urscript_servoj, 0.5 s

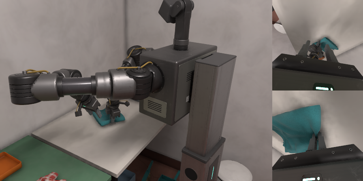R joints 85 -12 -119 85 -69 -16 120, 477 24 18, 24 -9 -97, -91 34 -26, 7. L joints 96 58 -106 135 -50 -4 85, 399 212 175, 10 -49 -87, 98 20 0, 50. Torso joints 746. Base. Camera -437 852 764, 60 -69 -40, -75 -66 1
servoj([1.4883, -0.2123, -2.0741, 1.4912, -1.2075, -0.2739, 2.0885]) # right
rq_move(238) # right
servoj([1.6723, 1.0189, -1.8517, 2.3605, -0.8751, -0.0663, 1.4798]) # left
rq_move(138) # left
set_torso([0.746])
set_base([0.000, 0.000, 0.0000])

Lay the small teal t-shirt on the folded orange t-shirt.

servoj([1.4947, -0.2063, -2.0699, 1.4912, -1.2098, -0.2679, 2.0839]) # right
rq_move(237) # right
servoj([1.6724, 1.0181, -1.8516, 2.3596, -0.8753, -0.0655, 1.4801]) # left
set_base([0.000, 0.000, -0.0004])
